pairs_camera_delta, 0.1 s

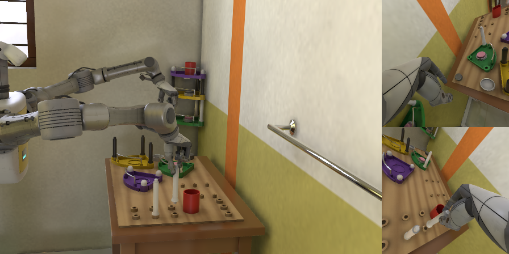R -50 141 1599, -2 97 24, 55 -18 81, 4, tips 16 37 134, 17 65 135, 7 49 68, -11 46 60. L -111 -77 2337, -3 98 22, -88 -13 46, 18, tips 15 -27 134, 16 -75 136, 7 -47 80, -11 -43 71. Base. Camera 663, 3 -98 -22

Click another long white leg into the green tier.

R: position x=-3 y=-49 z=+24 rotation rx=-0.1 ry=-0.1 rz=+0.0 grip=-4 thumb thumb_x=+1 thumb_y=+16 thumb_z=-5 index index_x=+2 index_y=-16 index_z=-5 middle middle_x=+0 middle_y=+0 middle_z=+0 ring ring_x=+0 ring_y=+0 ring_z=+0 | L: position x=+0 y=+0 z=+0 grip=-1 thumb thumb_x=+0 thumb_y=+0 thumb_z=+0 index index_x=+0 index_y=+1 index_z=+0 middle middle_x=+0 middle_y=+0 middle_z=+0 ring ring_x=+0 ring_y=+0 ring_z=-1 | base forward=+0 left=+0 turn_left=+0.0
